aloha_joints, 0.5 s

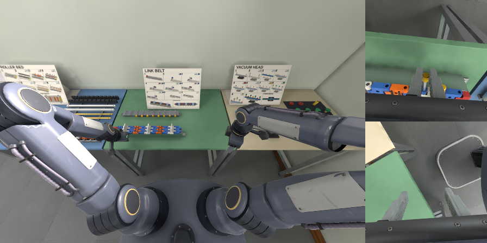R joints 25 5 30 127 -28 54 -46, 321 -233 191, 0 0 -100, -93 37 0, 67. L joints 14 27 -16 121 -5 6 -25, 415 356 61, 33 0 -94, -1 100 0, 12. Torso joints 584. Base. Head 0 53. Camera 46 0 740, 60 0 -80, 0 -100 0
[0.252, 0.473, -0.285, 2.118, -0.088, 0.101, -0.437, 0.11, 0.445, 0.088, 0.529, 2.212, -0.495, 0.950, -0.798, 0.61, 0.584, 0.000, 0.000, 0.000, 0.000, 0.925]

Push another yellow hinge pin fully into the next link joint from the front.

[0.231, 0.494, -0.290, 2.076, -0.081, 0.125, -0.424, 0.00, 0.445, 0.088, 0.529, 2.212, -0.495, 0.950, -0.798, 0.61, 0.584, 0.000, 0.000, 0.000, 0.003, 0.923]
